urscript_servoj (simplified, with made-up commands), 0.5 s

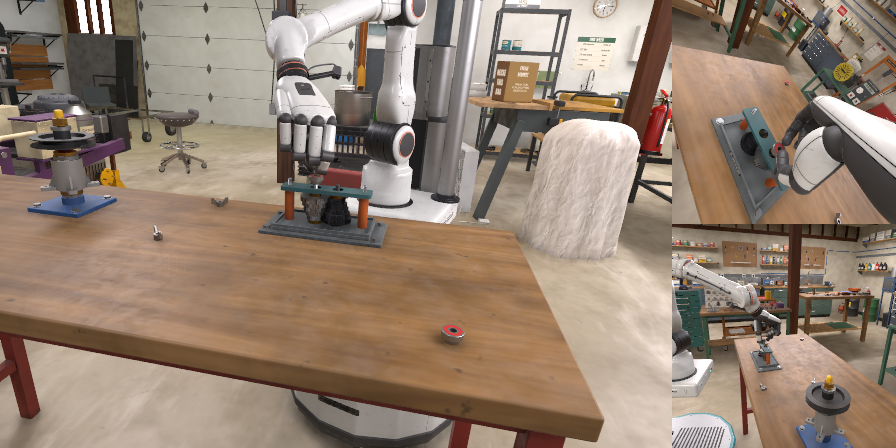R joints 17 -7 118 24 68 -106, 518 7 116, 5 1 -100, 64 77 4, 1, tips 25 50 155, 25 83 157, 9 61 105, -14 57 94, -31 56 84. Torso joints 357. Base. Camera 1264 430 334, -84 -41 -35, -46 89 5
servoj([0.2924, -0.1236, 2.0623, 0.4226, 1.1858, -1.8502])
rq_move(253)
set_thumb([0.025, 0.050, 0.155])
set_index([0.025, 0.083, 0.157])
set_middle([0.009, 0.061, 0.105])
set_ring([-0.014, 0.057, 0.094])
set_little([-0.031, 0.056, 0.084])
set_torso([0.357])
set_base([0.000, 0.000, 0.0000])

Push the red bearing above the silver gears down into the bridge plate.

servoj([0.2933, -0.1104, 2.0880, 0.4505, 1.1523, -1.8720])
set_index([0.026, 0.083, 0.157])
set_middle([0.009, 0.061, 0.106])
set_little([-0.030, 0.056, 0.085])
